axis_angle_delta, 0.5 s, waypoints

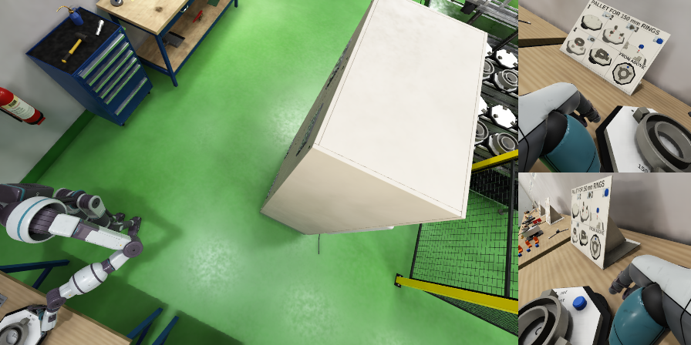R 841 -73 109, -47 62 -64, 84 53 -11, 86, tips 21 -14 152, 22 130 153, 9 54 94. L 631 198 109, 36 -68 -63, -84 -54 10, 84, tips 22 14 152, 22 -128 153, 8 -54 93. Base. Camera -66 1222 1769, -32 3 -95, -21 97 11

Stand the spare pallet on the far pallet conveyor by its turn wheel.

right position: 0.1 -0.9 -1.7; rotation: 0.01 -0.53 -0.85 1.4; gripper: 6.4; thumb: 0.0 1.5 0.1; index: -0.1 -1.6 0.2; middle: 0.0 0.0 -0.1
left position: 0.3 0.8 -1.6; rotation: 0.28 -0.29 0.91 1.4; gripper: 6.7; thumb: 0.0 -1.4 0.1; index: 0.0 1.0 0.1; middle: 0.0 0.0 0.0
base: 0.0 0.0 0.0
